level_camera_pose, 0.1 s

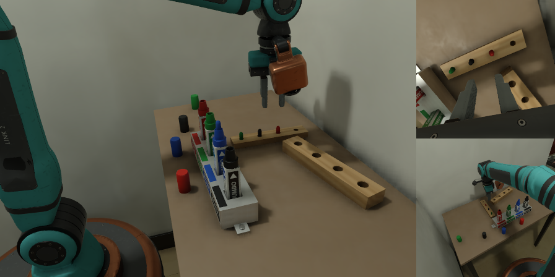R 131 286 661, -1 100 -1, 100 1 -2, 30. Camera 402, -4 49 87, 100 9 0
R533572415499600499600501498030

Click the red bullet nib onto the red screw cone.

R537581421500600500600500498030
